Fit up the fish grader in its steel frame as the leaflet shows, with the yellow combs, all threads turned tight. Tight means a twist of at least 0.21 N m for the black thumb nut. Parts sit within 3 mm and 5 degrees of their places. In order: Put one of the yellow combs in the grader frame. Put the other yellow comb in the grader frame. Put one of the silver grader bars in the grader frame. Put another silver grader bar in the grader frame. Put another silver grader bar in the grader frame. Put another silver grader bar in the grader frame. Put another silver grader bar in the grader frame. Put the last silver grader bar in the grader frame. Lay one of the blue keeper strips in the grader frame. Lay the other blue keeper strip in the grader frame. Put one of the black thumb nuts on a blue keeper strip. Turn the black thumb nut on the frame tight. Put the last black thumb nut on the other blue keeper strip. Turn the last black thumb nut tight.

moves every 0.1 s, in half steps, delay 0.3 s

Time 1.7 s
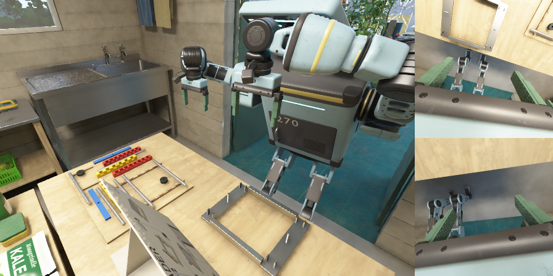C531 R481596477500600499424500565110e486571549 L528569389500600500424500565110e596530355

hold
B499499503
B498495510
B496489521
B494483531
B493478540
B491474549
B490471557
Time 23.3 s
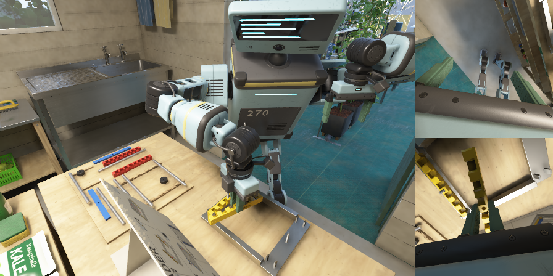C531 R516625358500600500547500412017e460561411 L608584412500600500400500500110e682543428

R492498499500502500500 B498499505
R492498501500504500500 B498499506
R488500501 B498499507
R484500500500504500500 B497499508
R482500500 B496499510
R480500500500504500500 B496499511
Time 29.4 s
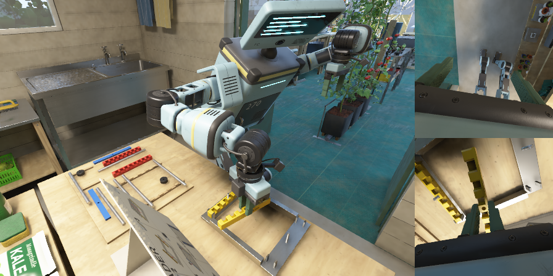C531 R525626355500600500555500416017e466565401 L632584481500600500419500441110e683543537

R552508487498484500500
R539506490498488500500
R531504491500494498500
R517502496500498498500
hold
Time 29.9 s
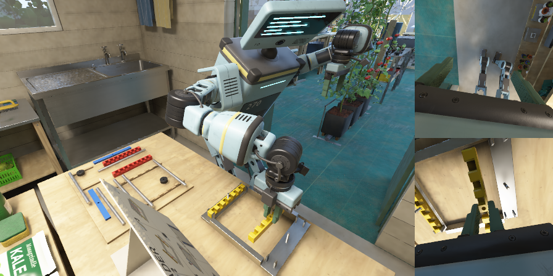C531 R542629351499600500569500428017e481564395 L632584481500600500419500441110e683543537

hold
hold
R509500489
R520500480
R526502476498500502500e533506491
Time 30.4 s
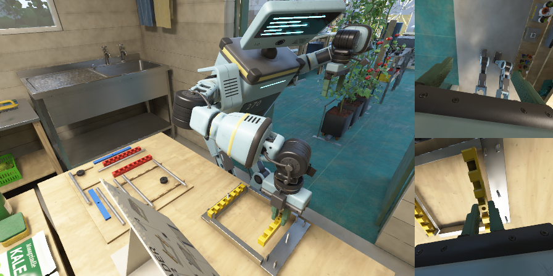C531 R545629350500600500571500429017e483564395 L632584481500600500419500441110e683543537

R524502478e533508495
R516502483
R509502489
R504506496
R502504500
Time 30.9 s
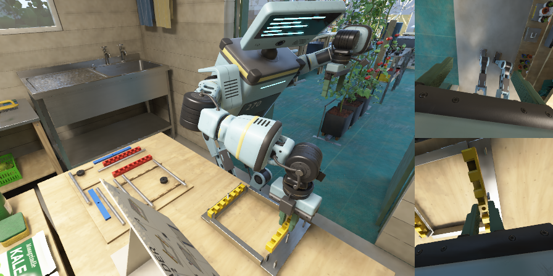C531 R550630345499600499571500429017e491565393 L632584481500600500419500441110e683543538

R500506500
R500510500
R500514500
R500516500
R500520500
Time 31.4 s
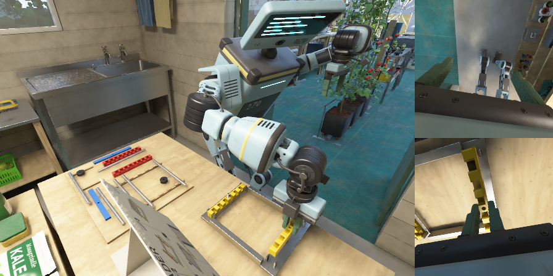C531 R551631344500600499571500429017e492566393 L632584481500600500419500441110e683543537

R500526500
R500528498
R502526498
R500522500
R500516500
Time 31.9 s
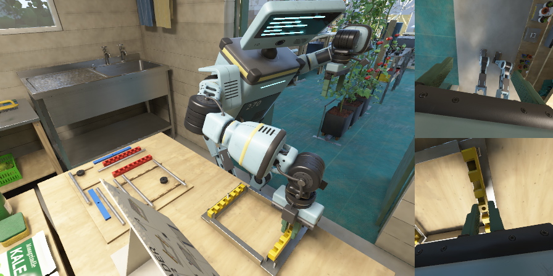C531 R551636344500600499571500429017e492567392 L632584481500600500419500441110e683543537

R500510500
R500506500
hold
hold
hold
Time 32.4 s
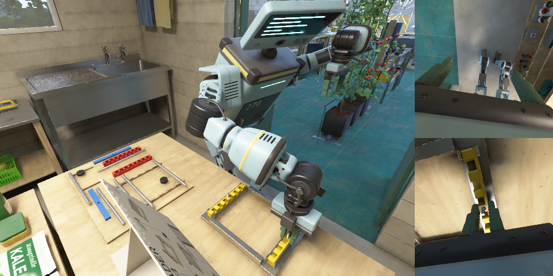C531 R551642344500600499571500429017e493570392 L632584481500600500419500441110e683543537

R500500500500500500510
hold
hold
hold
R500490500
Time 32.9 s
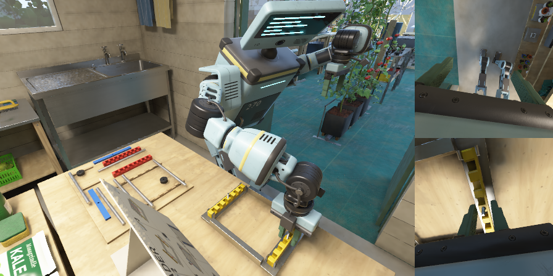C531 R551642344500600499571500429027e493570392 L632584481500600500419500441110e683543537

R500470500
R498450502500502500500
R491434505500506500500
R470436519500514500500
R440450538500524500500e420484520
R414468554500532500500e395500530
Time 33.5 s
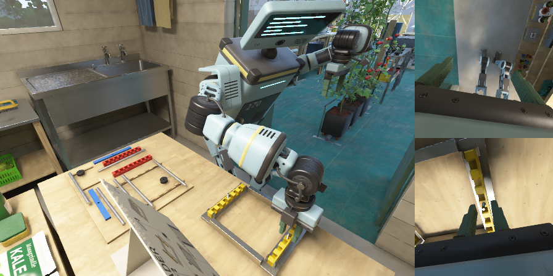C531 R551634344500600499570500428027e491565393 L632584481500600500419500441110e683543537

R401486563500538500500
R397498568502542500500
R395502570502544500500
R395500570502544500500
R397500570502542500500
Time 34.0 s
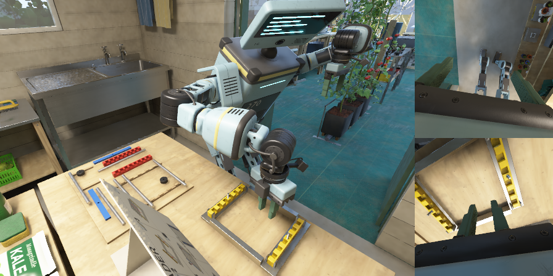C531 R534625355500600498551499414027e470564399 L632584481500600500419500441110e683543538

R398500572502542500500
R400500573502542500500
R402500575502544502505
R404500579502544502500e437558606
R406500581502542500495e446554615
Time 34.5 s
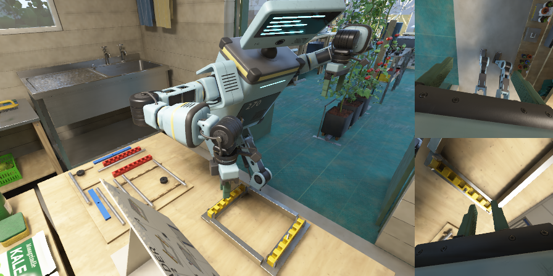C531 R505625374500600499513499401027e442573419 L632584481500600500419500441110e683543538

R409500586502542500500e456538620
R411502590502544500500e463522631
R413502592502544502500e470500638
R417504588500542502500e484502639
R421508585500540500500e501512633
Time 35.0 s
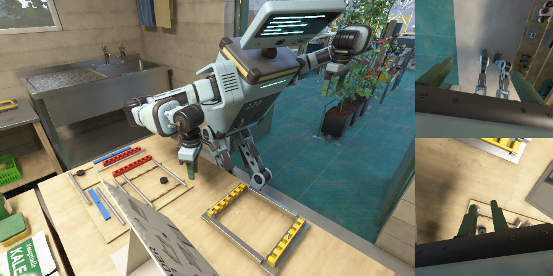C531 R477625398500600500469500405026e424589457 L632584481500600500419500441110e683543538

R428512575502534500500e508502621
R435514568502530500500e513480612
R446512557500522500500e517480596
R455512548500516500500e521496574
R464510537500510500500e519504556
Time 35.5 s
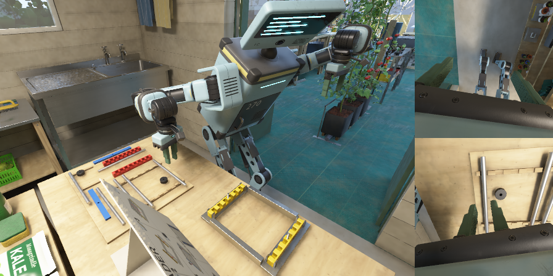C531 R455627421500600500436500423026e424588492 L632584481500600500419500441110e683543538

R471510529502506500500e516504540
R482506518
R493502507
hold
R500500500
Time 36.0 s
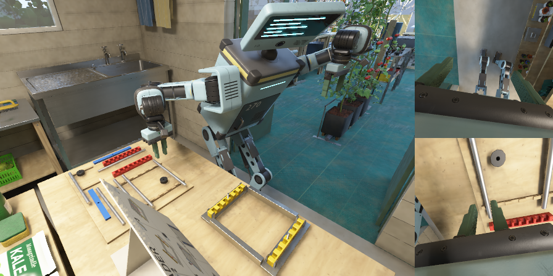C531 R445630432500600500428500431026e428588506 L632584481500600500419500441110e683543537

hold
R500510498
R501526494
R501538492498500500500
R501546494
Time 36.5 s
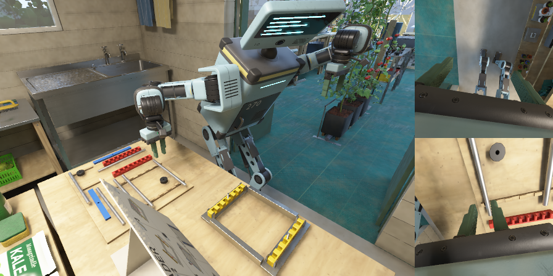C531 R444630433500600501428500431026e429588507 L632584481500600500419500441110e683543537

R500544498
R502538498
R502530498
R500520500
R500512502
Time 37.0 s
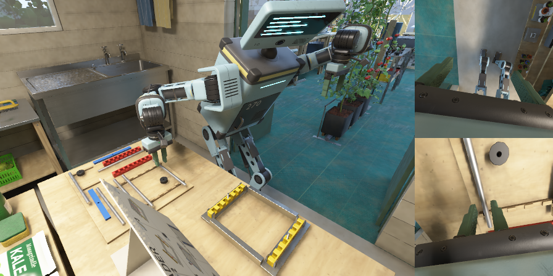C531 R445642431500600500428500431026e430592507 L632584481500600500419500441110e683543538

hold
R500500500
R500500498500498500474
hold
R500500500
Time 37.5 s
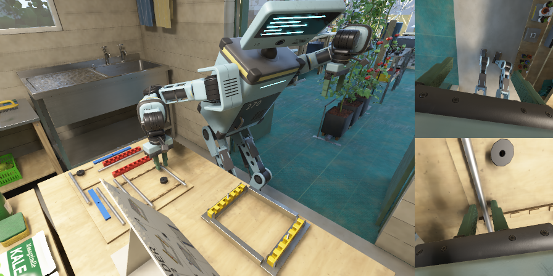C531 R445645431500600500428500431026e430594507 L632584481500600500419500441110e683543538

hold
hold
hold
R500480500
R500456500
R502438496
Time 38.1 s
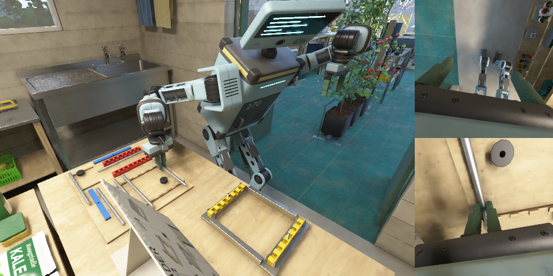C531 R445645431500600500428500430011e430593507 L632584481500600500419500441110e683543538

R511430489
R532436465
R554450441
R570472420
R581490411500500500500
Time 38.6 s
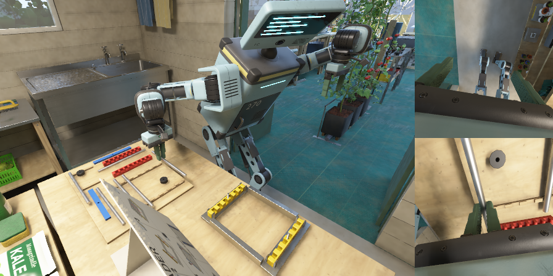C531 R446631429500600500428500430011e428589505 L632584481500600500419500441110e683543537

R583500410
R583500410
R583500410
R583502410
R583504408
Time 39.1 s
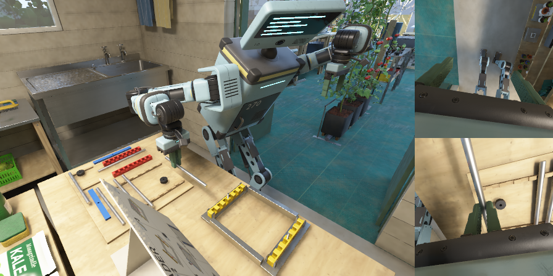C531 R467626407500600500428500430011e422585471 L632584481500600500419500441110e683543537

R583506408500498500500
R579510413
R574514419
R565516428498500500500
R557516435
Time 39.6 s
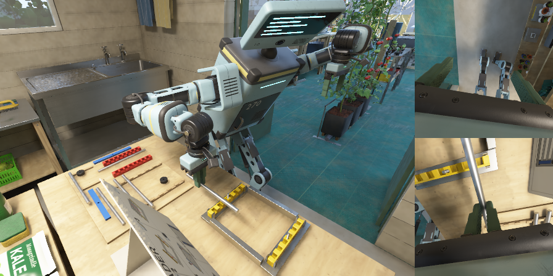C531 R490627382500600501429501430011e431579435 L632584481500600500419500441110e683543537

R547514446
R539514456
R529512467
R523508474
R513502487
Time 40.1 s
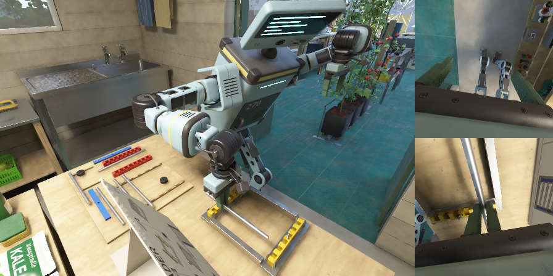C531 R507631364500600501429500430011e447572415 L632584481500600500419500441110e683543537

R504500496
hold
hold
R498514500
R496530498498500498500
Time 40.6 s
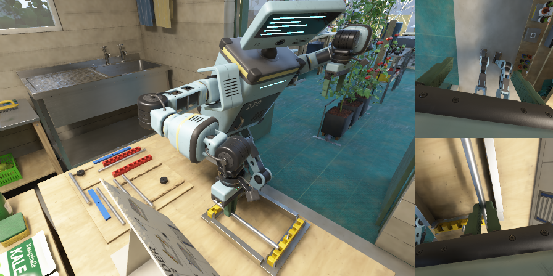C531 R511632359500600500429500430011e453571409 L632584481500600500419500441110e683543537

R496536498
R498532500
R502522500
R500514500
R500512500
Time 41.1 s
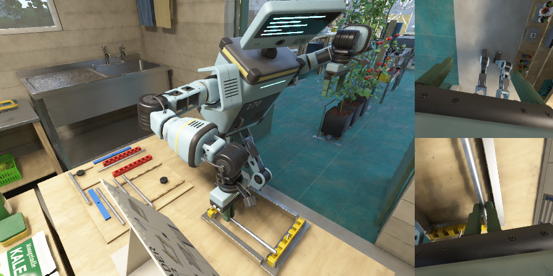C531 R510638359501600500429500430011e452572410 L632584481500600500419500441110e683543537

R500512500
R500510500
R500510500
R500508500
hold
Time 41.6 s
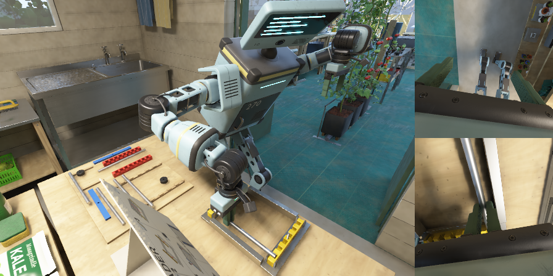C531 R510643359501600499429500430011e453572409 L632584481500600500419500441110e683543538

R500506500
hold
hold
R500500500
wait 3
R500500500500500500510
R500500500500500500507
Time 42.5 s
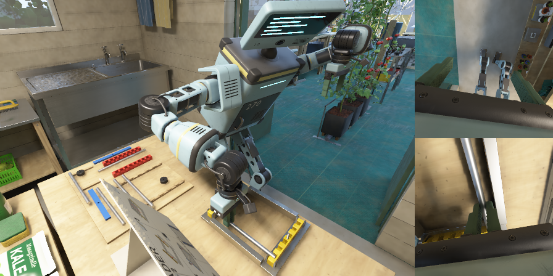C531 R511643359501600499429500430011e453572409 L632584481500600500419500441110e683543537

hold
hold
R500494500
R500480500
R498462500
R496444502
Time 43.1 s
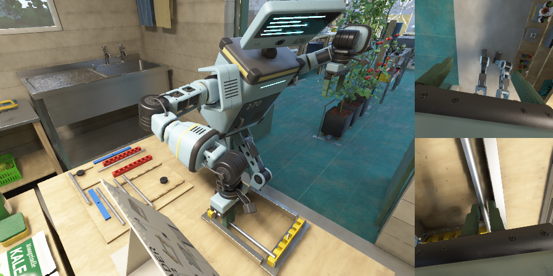C531 R510643359501600499429500430018e453572409 L632584481500600500419500441110e683543537

R483434508500500500508
R458436522
R430452535
R411474548
R400492553
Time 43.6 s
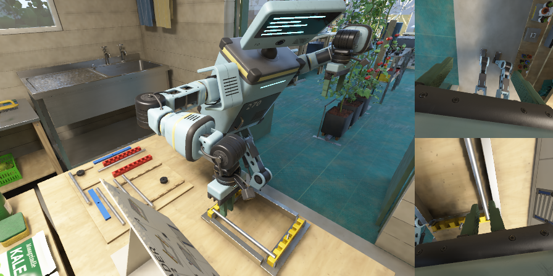C531 R506628361501600499429500430026e448571414 L632584481500600500419500441110e683543538

R396500552
R398500552
R398500552
R396500552
R396500552502502502500e471528590
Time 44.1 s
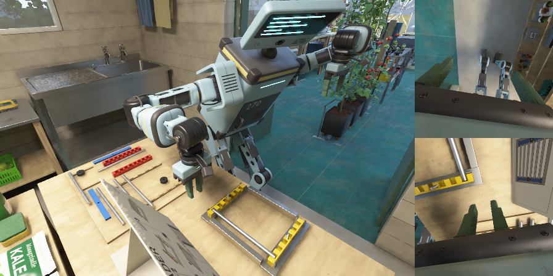C531 R482625374501600499429500430026e434580431 L632584481500600500419500441110e683543538

R396502554e475508588
R394504554e479502590
R399508550e484486583
R405510547e488484577
R413510544e496496566
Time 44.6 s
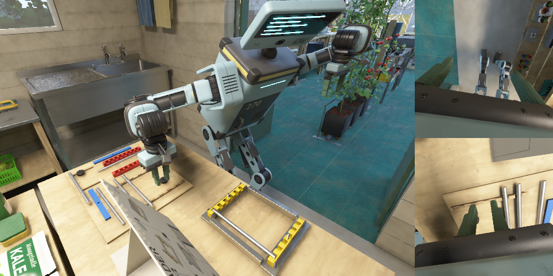C531 R453626389501600500428500430026e424589456 L632584481500600500419500441110e683543538

R424512539e499500552
R435514532500502502500
R445512529
R453508524
R464508517
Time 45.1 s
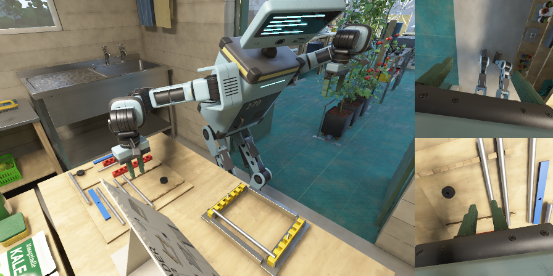C531 R429629401500600500428500430026e422587476 L632584481500600500419500441110e683543538

R475506512
hold
hold
hold
hold
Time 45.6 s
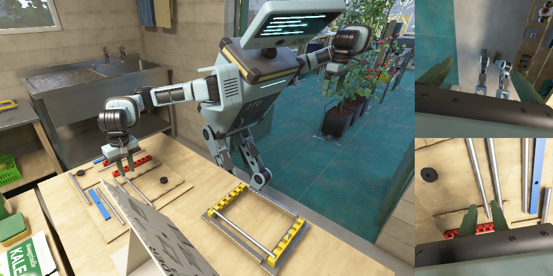C531 R419631406500600500428500431026e422588482 L632584481500600500419500441110e683543538

R502518500
R502536498
R502544498
R500544500
R500540500500500498500
R500534500
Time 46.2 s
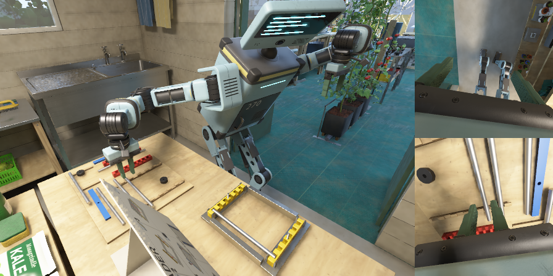C531 R419636406500600500428500431026e423590483 L632584481500600500419500441110e683543538

R500524500
R500516500
hold
hold
R500500500500500500474
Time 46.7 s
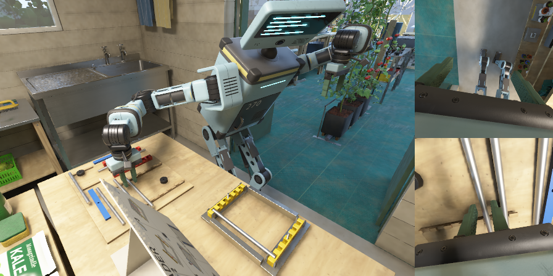C531 R419645406500600500428500431026e423592483 L632584481500600500419500441110e683543538

hold
hold
hold
hold
hold
